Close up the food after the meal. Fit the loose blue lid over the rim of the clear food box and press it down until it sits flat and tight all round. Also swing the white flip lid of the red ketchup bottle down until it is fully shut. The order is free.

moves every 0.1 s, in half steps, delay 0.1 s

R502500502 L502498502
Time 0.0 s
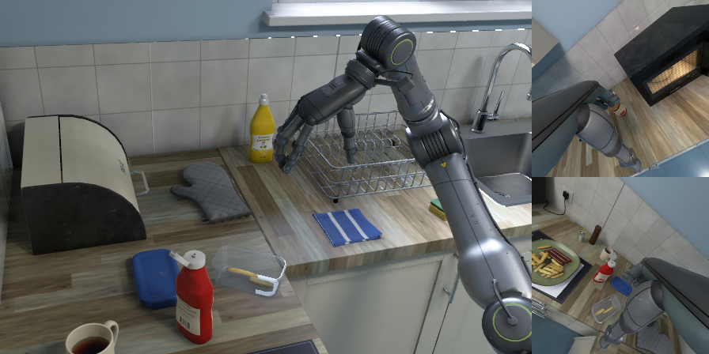C531 R534626477500600500405500468114t518487647i525624648m505625649r485625645l467623622e603634521 L620627183500600500595500532114t518513647i525376648m505376649r485375645l467377622e706618225

R502496502e500496500 L502496502
R502486502e500488500 L502486502e500488500
R504474501e500474500 L502474502e500474500
R504460501e504458499 L504460501e498460502
R502446502e525432493 L502446502e497446507
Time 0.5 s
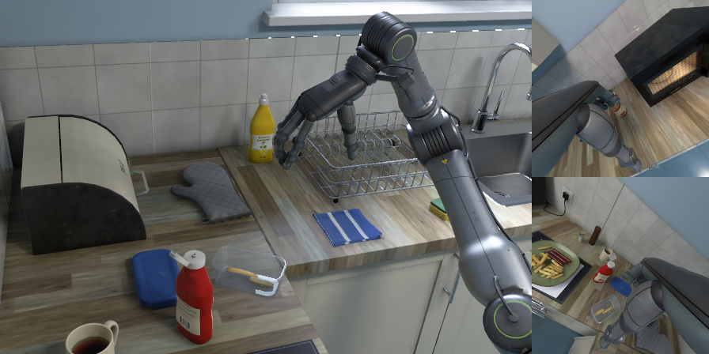C531 R534622477500600500405500468114t518487647i525624648m505625649r485625645l467623622e603630521 L620623184500600500595500532114t518513647i525376648m505376649r485375645l467377622e706614225

R502436502e542410488 L502436500e494432513
R502438500e531420490 L502438500e496436509
R502444500e507442497 L504446499e498446502
R500446500e500448500 L502446502e500448500
R500446500e500448500 L500446502e500448500
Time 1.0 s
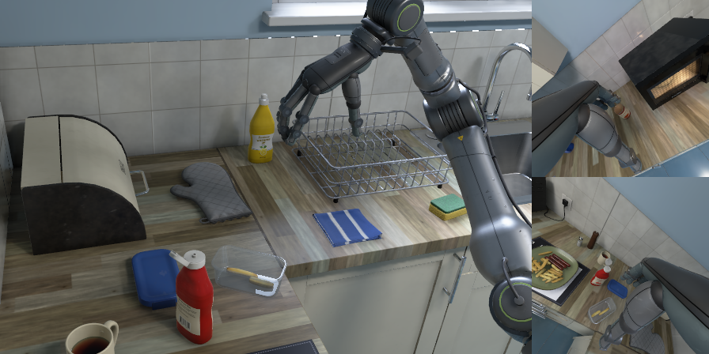C531 R534609476500600500405500468114t518487647i525624648m505625649r485625645l467623622e608614520 L620610183500600500595500532114t518513647i525376648m505376649r485375645l467377622e706601226

R502446502e500448500 L502446502e500446500
R504448501e498452500 L504448501e500448500
R504448501e500450500 L504448501e500450500
R502450500e498450500 L502448502e500450500
R502448502e500448500 L502448502e500448500
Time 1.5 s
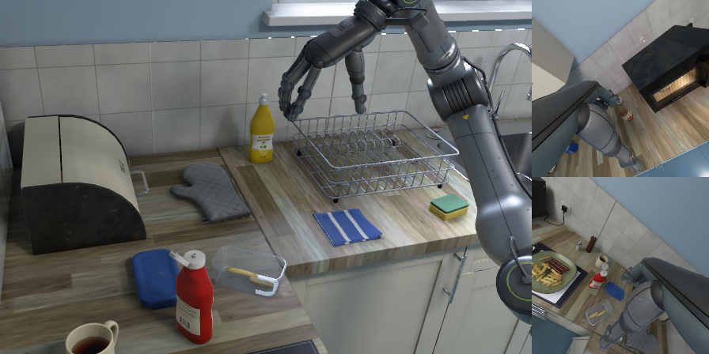C531 R534597476500600500405500468114t518487647i525624648m505625649r485625645l467623622e609602520 L620598184500600500595500532114t518513647i525376648m505376649r485375645l467377622e706589227

R502448502e500448500 L502448502e498448500
R502450502e498452500 L502450502e500450500
R502450502e498452500 L502450502e500450500
R502452502e494456501 L502450500e500452498
R502456502e477472507 L502456500e502460491
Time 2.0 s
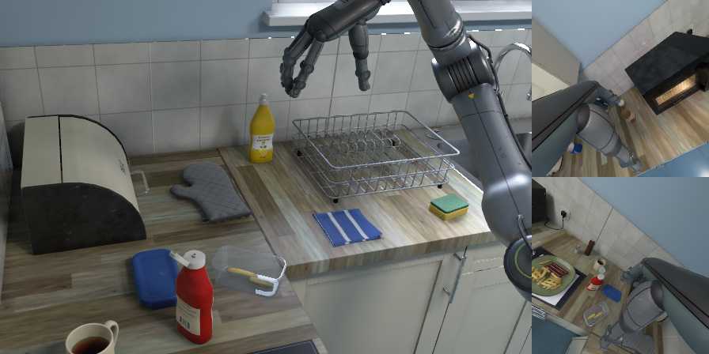C531 R534586477500600500405500468114t518487647i525624648m505625649r485625645l467623622e608591520 L620587184500600500595500532114t518513647i525376648m505376649r485375645l467377622e706578226

R502468502e458496512 L502468502e504474487
L502484502
R502496500
hold
hold
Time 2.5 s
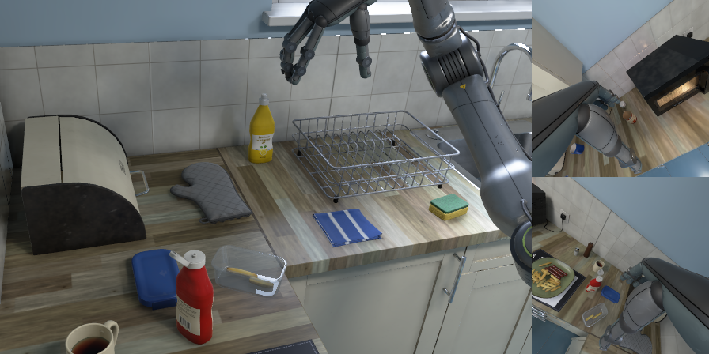C531 R534582476500600500405500468114t518487647i525624648m505625649r485625645l467623622e603590521 L620583183500600500595500532114t518513647i525376648m505376649r485375645l467377622e706575225

hold
hold
hold
R500500502
R496502503500498500500
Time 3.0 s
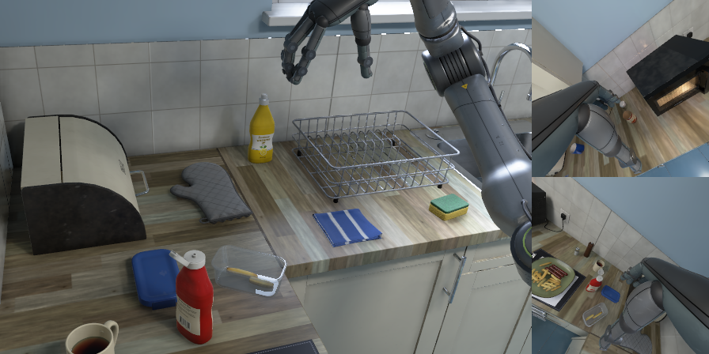C531 R534582476500600500405500468114t518487647i525624648m505625649r485625645l467623622e603590521 L620583183500600500595500532114t518513647i525376648m505376649r485375645l467377622e706574225

R490508502
R482516500500496500500
R471522499500494500500
R461530499500492500500e458528502
R455536497500490500500e451534499
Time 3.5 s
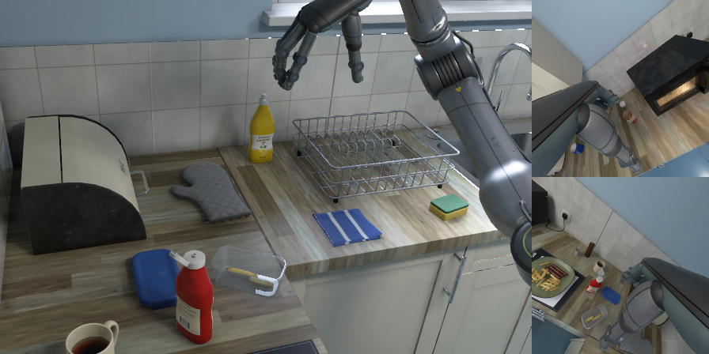C531 R529586476500600500407500464114t518487647i525624648m505625649r485625645l467623622e598593521 L620583183500600500595500532114t518513647i525376648m505376649r485375645l467377622e706574225

R448542494500488500500e441542499
R442548493500488500500e440546497
R439554489500486500500
R436560484500486502500
R431566481502484502500
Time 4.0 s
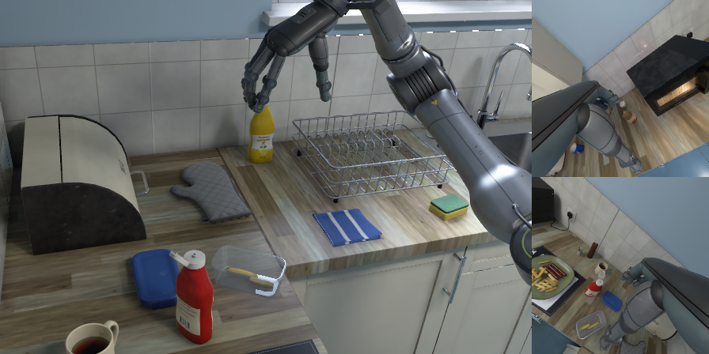C531 R515597474501600500411501455114t518487647i525624648m505625649r485625645l467623622e585604521 L620583183500600500595500532114t518513647i525376648m505376649r485375645l467377622e706574225

R430570477502484502500
R429574471500484500500
R431576469500484500500
R434578464500484500500
R437580461500484502500
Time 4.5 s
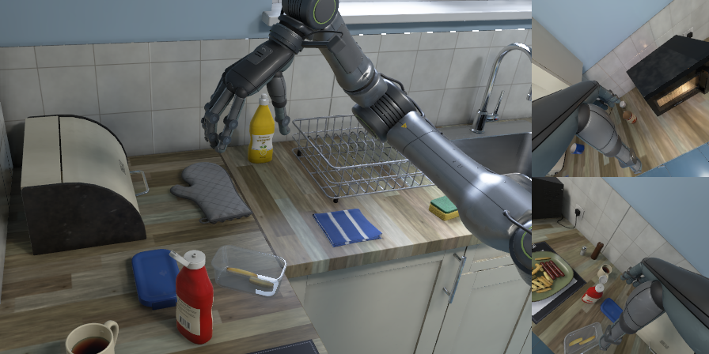C531 R499614467501600501417501444114t518487647i525624648m505625649r485625645l467623622e568619516 L620583183500600500595500532114t518513647i525376648m505376649r485375645l467377622e706574225

R441580458500484502500
R445578458498484502500
R449574457498486500500
R455572456500486500500
R461568455500486500500
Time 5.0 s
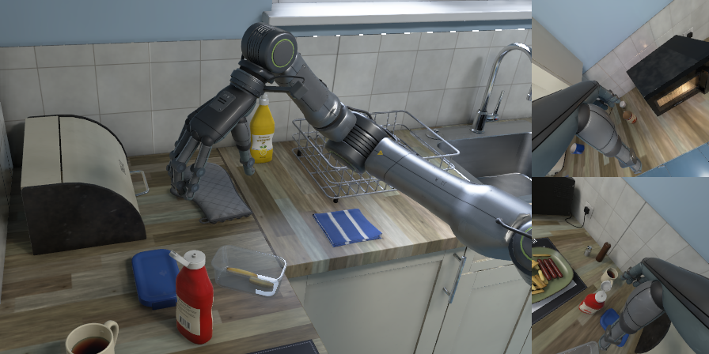C531 R485634456501600500425501434114t518487647i525624648m505625649r485625645l467623622e556635508 L620583183500600500595500532114t518513647i525376648m505376649r485375645l467377622e706575225

R467562457500488502500
R472554463498490502500
R477546468498492502500
R482538471500492500500
R487530476500494500500
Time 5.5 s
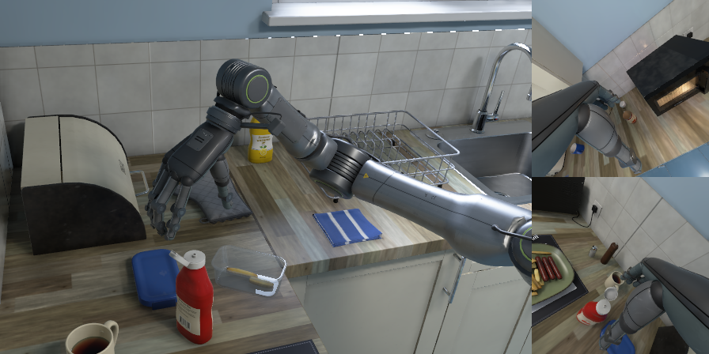C531 R479645449500600500430500429114t518487647i525624648m505625649r485625645l467623622e549646501 L620583183500600500595500532114t518513647i525376648m505376649r485375645l467377622e706575225

R491522483
R496512491
hold
R502500500
hold
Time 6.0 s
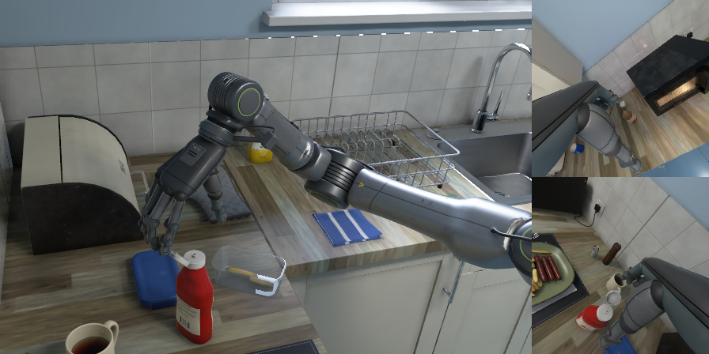C531 R478648446500600500431500428114t518487647i525624648m505625649r485625645l467623622e548649499 L620583183500600500595500532114t518513647i525376648m505376649r485375645l467377622e706575225

hold
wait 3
R504496501
R507496503
hold
hold
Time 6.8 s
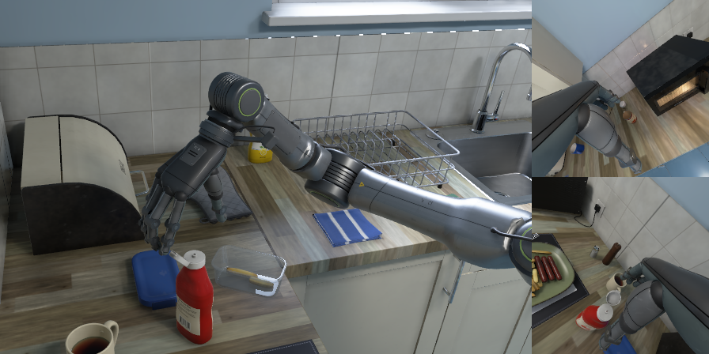C531 R478648446500600500431500428114t518487647i525624648m505625649r485625645l467623622e548648499 L620583183500600500595500532114t518513647i525376648m505376649r485375645l467377622e706575225

hold
hold
R502518502
R502540502500498502500
R503558504
R503560506
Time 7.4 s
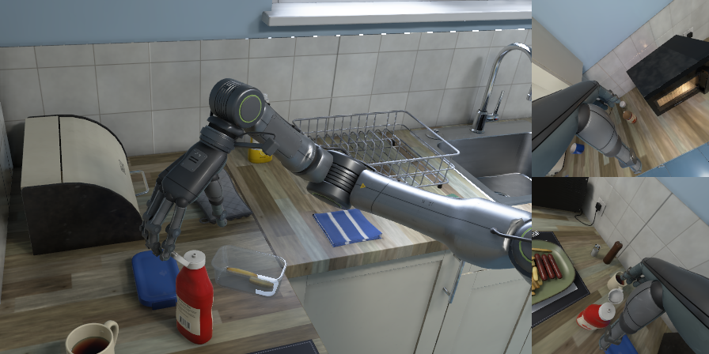C531 R478654446500600501432500427114t518487647i525624648m505625649r485625645l467623622e550651501 L620583183500600500595500532114t518513647i525376648m505376649r485375645l467377622e706575225

R508548509
R512530512498500500500
R515504513
R515484515
R515470513
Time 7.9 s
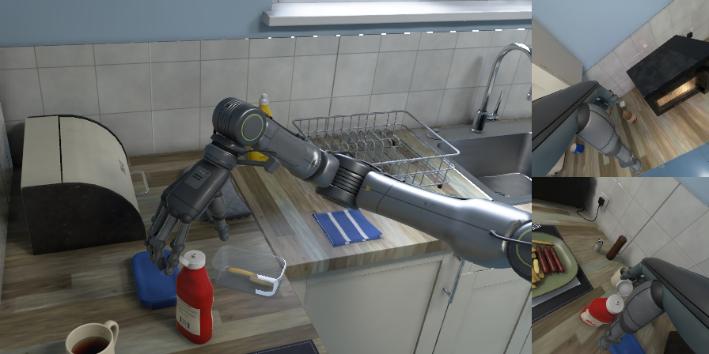C531 R480659449500600500432500427114t518487647i525624648m505625649r485625645l467623622e555653506 L620583183500600500595500532114t518513647i525376648m505376649r485375645l467377622e706575225

R518468517
R520470521
R525476524
R530482527
R532488530
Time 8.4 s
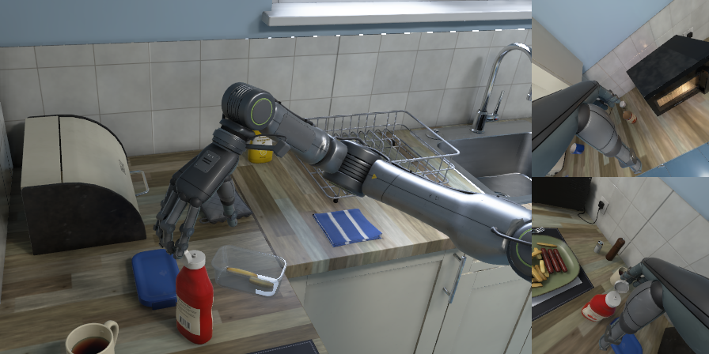C531 R484654453500600500432500427114t518487647i525624648m505625649r485625645l467623622e560646511 L620583183500600500595500532114t518513647i525376648m505376649r485375645l467377622e706575225

R533494532
R531500533
R528508529
R525512526
R520516519
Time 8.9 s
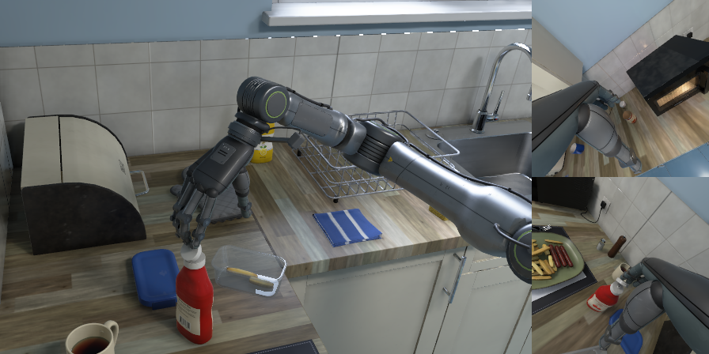C531 R490654460499600500432500427114t518487647i525624648m505625649r485625645l467623622e571637520 L620583183500600500595500532114t518513647i525376648m505376649r485375645l467377622e706575225

R517516515
R512514510
R509512506
R505508503
hold
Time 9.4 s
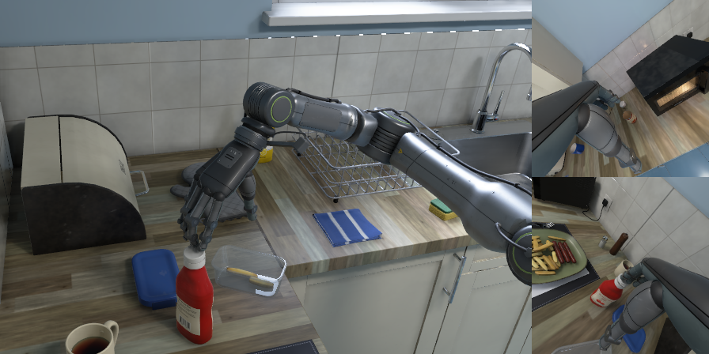C531 R492658462500600500432500427114t518487647i525624648m505625649r485625645l467623622e576633522 L620583183500600500595500532114t518513647i525376648m505376649r485375645l467377622e706574225

hold
hold
R504486501
R502474502
R499464504500504500500
R493466507500508500500
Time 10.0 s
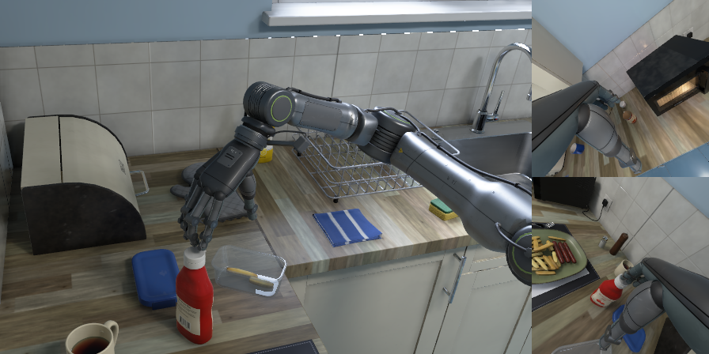C531 R492655462500600500431499427114t518487647i525624648m505625649r485625645l467623622e576632522 L620583183500600500595500532114t518513647i525376648m505376649r485375645l467377622e706574225

R478486514500514500500
R462510524500516500500
R445540533500520500500
R435562541500522500500
R428574547502524500500
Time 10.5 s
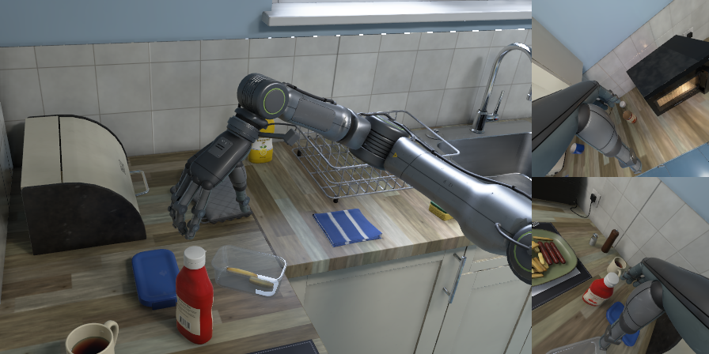C531 R483658467500600499422500437114t518487647i525624648m505625649r485625645l467623622e570640519 L620583183500600500595500532114t518513647i525376648m505376649r485375645l467377622e706575225

R426578547502524502500
R424578547502524502500
R424580547502524502500
R424580547502524502500
R427580545502524502500
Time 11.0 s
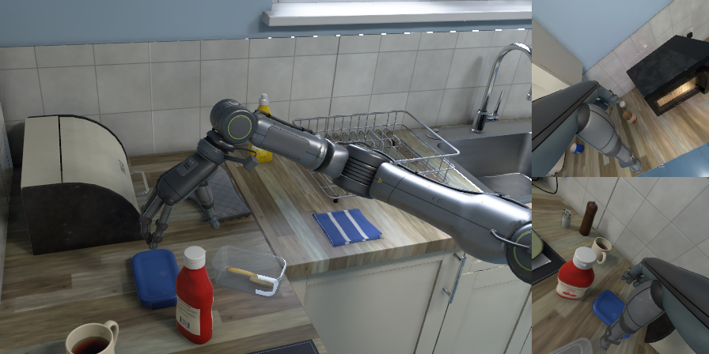C531 R467674477501600500413500451114t518487647i525624648m505625649r485625645l467623622e561656511 L620583183500600500595500532114t518513647i525376648m505376649r485375645l467377622e706575225

R438580538502524502500
R453578530502522502500
R473566518502518502500
R488550511500512502500
R499528504
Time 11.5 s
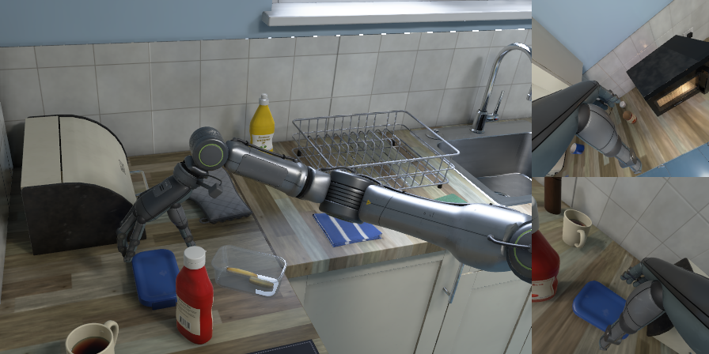C531 R455692484501600500406501466114t518487647i525624648m505625649r485625645l467623622e557665504 L620583183500600500595500532114t518513647i525376648m505376649r485375645l467377622e706575225

R502510502500504502500
R502500502
hold
hold
R502518500500498502500t500502500i500498500m500498500r500498500l500499501
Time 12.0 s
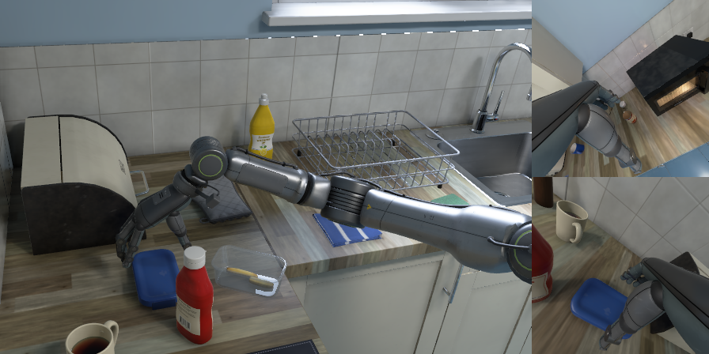C531 R455694484500600500405500468114t518487647i525624648m505625649r485625645l467623622e558666505 L620583183500600500595500532114t518513647i525376648m505376649r485375645l467377622e706575225

R500536498t500502501i500499500m500499500r500497500l500498501
R500550498t500513503i500493502m500494500r500497500l500498501
R500548498t500501501i500499501m500497500
R502546500
R502538502502500500500m500501500
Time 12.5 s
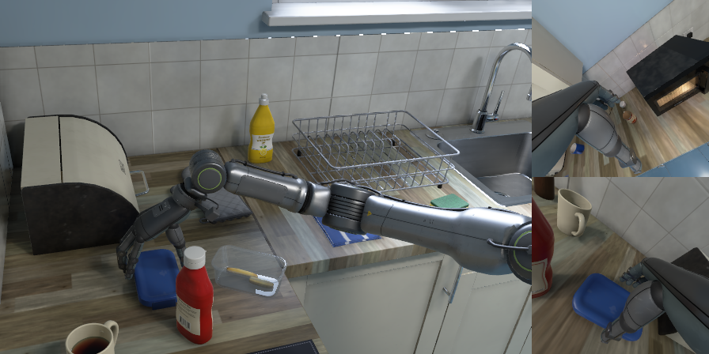C531 R454704484500600500405500468111t518492648i525621649m505620649r485622645l467621624e559672504 L620583183500600500595500532114t518513647i525376648m505376649r485375645l467377622e706575225

R502524500
hold
R502500500
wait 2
Rt500504500i500497500m500496500r500497500
Rt500507500i500494500m500493500r500493500l500497501
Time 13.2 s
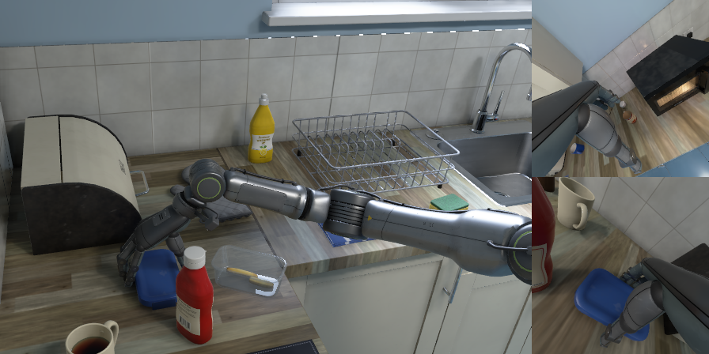C531 R454707484500600501405500468113t518491648i525621649m505621649r485622645l467621624e559673503 L620583183500600500595500532114t518513647i525376648m505376649r485375645l467377622e706575225

Rt500510500i500492500m500490500r500490500l500495503
Rt500510500i500491500m500490500r500490500l500495503
Rt500504500i500491500m500495500r500495500l500494503
Rt500505501i500501500m500499500r500499500
Rt500518501i500497501m500498500r500499500l501496502
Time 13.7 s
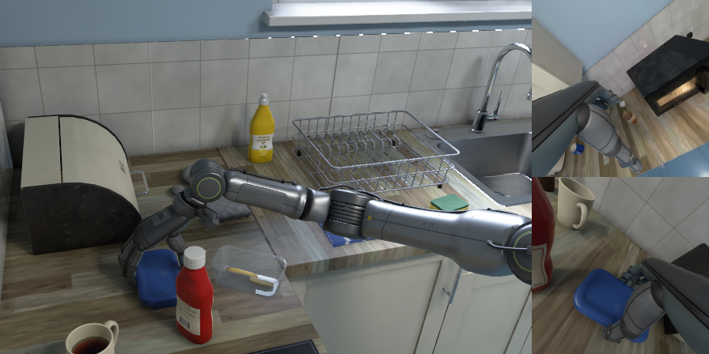C531 R454707484500600501405500468095t518498648i525610649m505611649r485610645l467612628e559673503 L620583183500600500595500532114t518513647i525376648m505376649r485375645l467377622e706575225

Rt501530500i500491501m500495500r500497500
R502490500t500531499i500485501m500491500
R502478500i500484501m500490500r500495501
R506462501500496500500m500489500l500499500
R513452502500488500500
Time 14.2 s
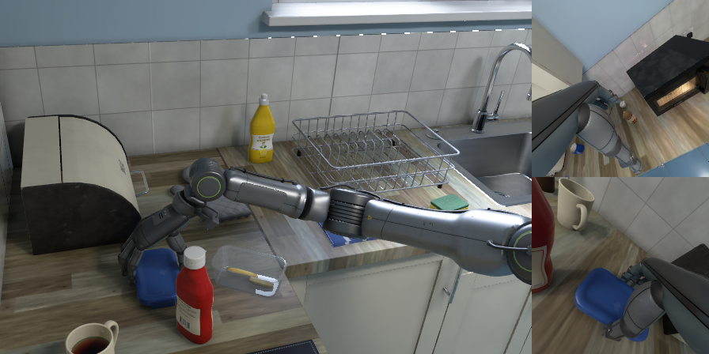C531 R454705484500600501405500468092t519502648i525612650m504612649r485612645l468610629e559672503 L620583183500600500595500532114t518513647i525376648m505376649r485375645l467377622e706575225

R525446503500476498500t499529499
R544442506501466496500
R567442509501458496500
R592442511501456496500
R604448512501454494500
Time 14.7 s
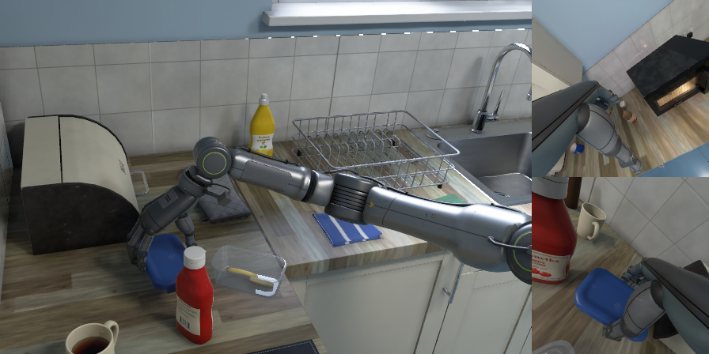C531 R465692485501600502417502444092t519502648i525612650m504612649r485612645l468609629e564662511 L620583183500600500595500532114t518513647i525376648m505376649r485375645l467377622e706575225

R606456512501454494500
R597474508500454492500
R586492504501454494500 L502500500
R584504500500454492500
R589506499500454492500
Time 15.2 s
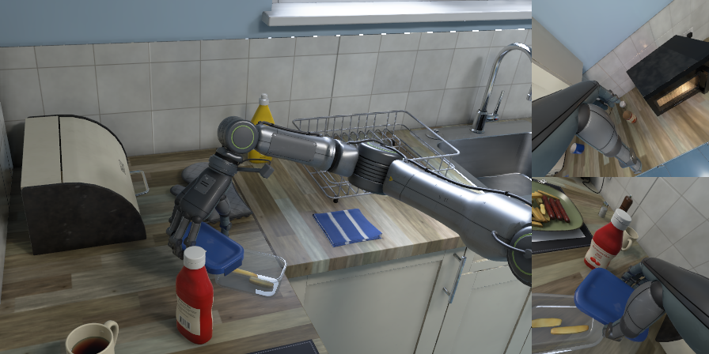C531 R484687487504600505439506421092t519502648i525612650m504612649r485612645l468609629e576650521 L620583183500600500595500532114t518513647i525376648m505376649r485375645l467377622e706574225

R593500498500456492500
R593492496499458494500
R577492497499464496500t498529499m501490500r501496500
R551500498499472496500
R524508499499482496500
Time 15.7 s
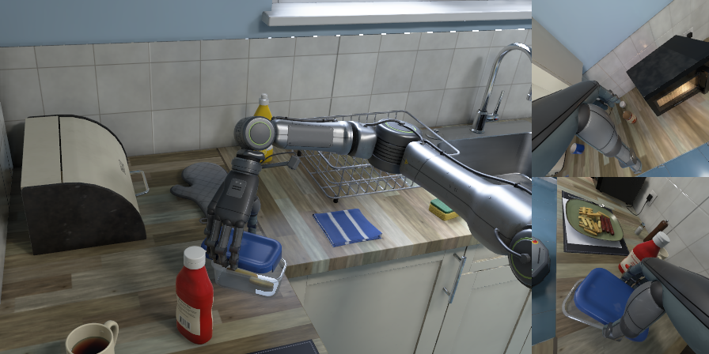C531 R502687486506600507467509406092t518502648i525612650m505612649r485612645l468609629e585638527 L620583184500600500595500532114t518513647i525376648m505376649r485375645l467377622e706574225

hold
hold
R504498501
hold
hold
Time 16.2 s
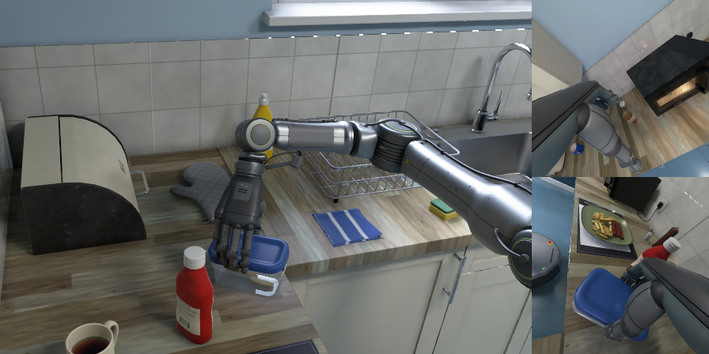C531 R504688486507600507473509404092t517502648i525612650m505612649r486612645l468609629e584640527 L620583184500600500595500532114t518513647i525376648m505376649r485375645l467377622e706574225

R502506500502500500500
R502514502
R502522502
R502522502t501529499i499485501
R504520499
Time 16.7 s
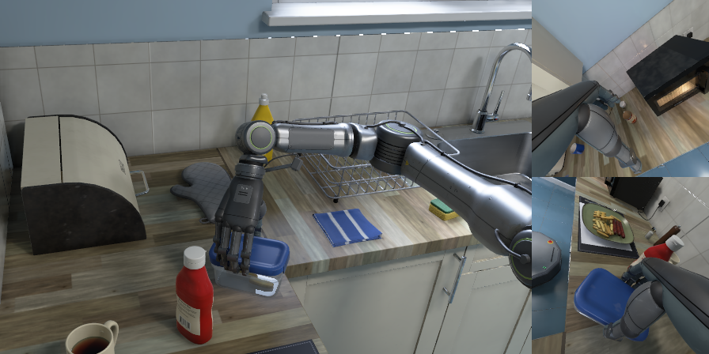C531 R504691487507599508473510404092t518502648i525612650m505612649r486612645l468609629e584643526 L620583184500600500595500532114t518513647i525376648m505376649r485375645l467377622e706574225

R504514499
R506508501
R509502504
R511498506
R511498506500500502500
